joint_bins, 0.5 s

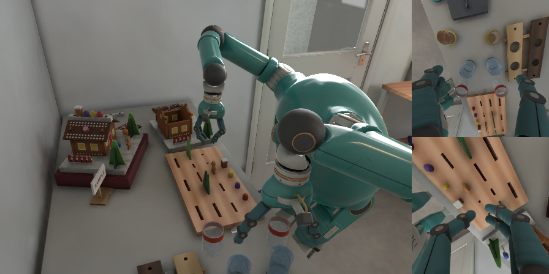R joints 142 49 -92 110 113 -80 110, 421 -16 119, 5 -3 -100, 92 -40 5, 16, tips 0 -17 146, 12 16 147, -12 17 147. L joints 142 118 -93 104 -73 109 13, 377 492 194, 1 0 -100, 100 -7 1, 126, tips 0 75 145, 12 -74 147, -12 -74 147. Torso joints 377. Base. Camera 593 865 652, -16 -85 -51, -99 17 3

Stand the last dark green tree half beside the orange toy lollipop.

121 78 138 75 122 124 56 33 128 128 128 128 128 128 128 128 128 128 128 128 128 128 128 128 255 128 128 128 128 128 128 128 128 128 128 128 128 128
